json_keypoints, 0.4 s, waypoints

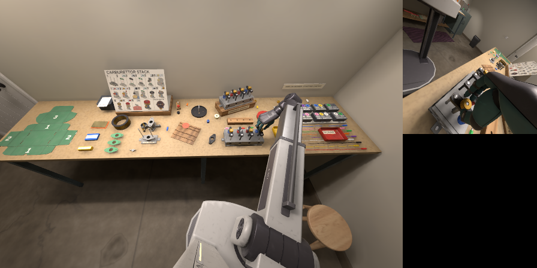R 662 3 979, -1 1 -100, -55 84 1, 26, tips 15 27 122, 24 69 123, 7 68 123, -9 32 78, -18 32 70. Base. Camera 22 195 1679, 54 20 -82, 34 -94 0
{"arm": {"points": [663.4, 1.2, 1098.8, 674.9, -16.8, 978.5, 649.5, 21.8, 979.2], "thumb": [15.4, 27.2, 122.1], "index": [24.1, 69.0, 122.8], "middle": [6.7, 67.9, 122.7], "ring": [-8.5, 31.8, 78.5], "little": [-17.9, 32.4, 70.3]}, "base": [0.0, 0.0, 0.000]}

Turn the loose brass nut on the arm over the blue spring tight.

{"arm": {"points": [662.4, 3.5, 1096.8, 672.1, -11.9, 976.6, 650.9, 20.7, 977.0], "thumb": [15.3, 29.7, 122.1], "index": [24.1, 61.7, 122.8], "middle": [6.7, 65.5, 122.7], "ring": [-8.6, 31.2, 77.4], "little": [-17.5, 32.8, 70.6]}, "base": [0.0, 0.1, 0.000]}
